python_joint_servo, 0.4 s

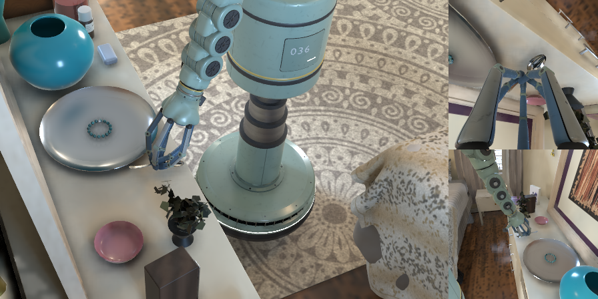R joints 58 18 -4 27 26 -3 -56, 319 -495 39, 16 -43 -89, 90 -30 31, 1, tips 0 -5 191, -9 3 180, 3 5 190, -5 7 193, -9 -3 193. Torso joints 229. Camera 1287 -854 1275, -58 32 -75, 42 90 6
arm.servo_j([1.020, 0.310, -0.068, 0.472, 0.447, -0.051, -0.974])
arm.gripper.move(0.001)
arm.move_thumb(0.000, -0.005, 0.191)
arm.move_index(-0.009, 0.003, 0.180)
arm.move_middle(0.003, 0.005, 0.190)
arm.move_ring(-0.005, 0.007, 0.193)
arm.move_little(-0.009, -0.003, 0.193)
torso.move(0.229)

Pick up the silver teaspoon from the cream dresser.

arm.servo_j([1.027, 0.297, -0.080, 0.474, 0.455, -0.040, -0.967])
arm.gripper.move(0.000)
arm.move_thumb(0.000, -0.001, 0.189)
arm.move_index(0.008, -0.003, 0.189)
arm.move_middle(0.000, 0.000, 0.188)
arm.move_ring(0.005, -0.007, 0.185)
arm.move_little(0.008, 0.003, 0.186)
